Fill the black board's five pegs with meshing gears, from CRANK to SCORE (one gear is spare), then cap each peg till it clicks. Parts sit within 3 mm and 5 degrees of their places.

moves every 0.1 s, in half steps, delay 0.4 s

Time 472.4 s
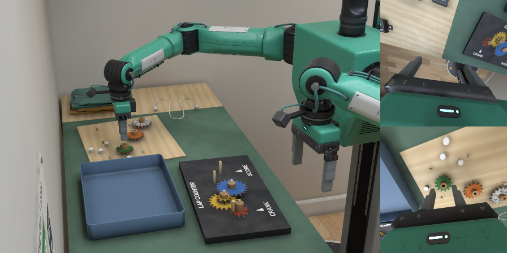C525 R443691644500600500477500597043e494631723 L562645500500600500467500594110e646620473

R502514502
R502528502
R502538500
R502536500
R502526502
R502514502
R502506502
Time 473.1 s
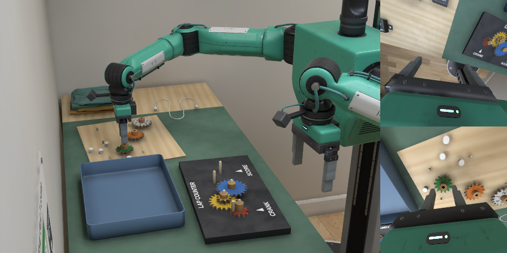C525 R443694644500600500477500597043e494633723 L562645500500600500467500594110e646620473

hold
hold
R502500500500500500460
R502500500500500500460
R502498502500500500463
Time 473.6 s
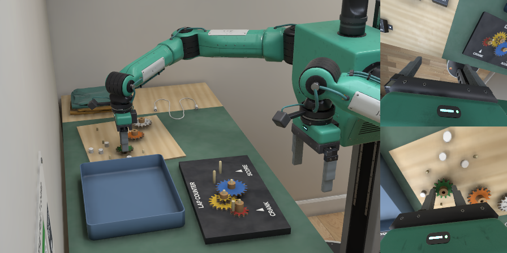C525 R443701644500600500477500597043e494636723 L562645500500600500467500594110e646620473

hold
hold
hold
hold
hold
